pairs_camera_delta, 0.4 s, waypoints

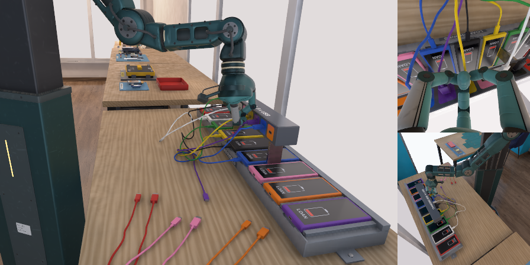R 131 -36 859, 30 70 65, 32 -72 62, 17, tips 0 -9 135, 16 9 141, 20 -12 117. Base. Camera 412, 4 -93 -36

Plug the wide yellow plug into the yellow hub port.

position x=+7 y=-4 z=+0 rotation rx=-1.4 ry=+0.5 rz=-1.6 grip=+4 thumb thumb_x=+0 thumb_y=+21 thumb_z=-19 index index_x=-36 index_y=-21 index_z=-41 middle middle_x=+0 middle_y=+0 middle_z=+0 | base forward=+0 left=+0 turn_left=+0.0
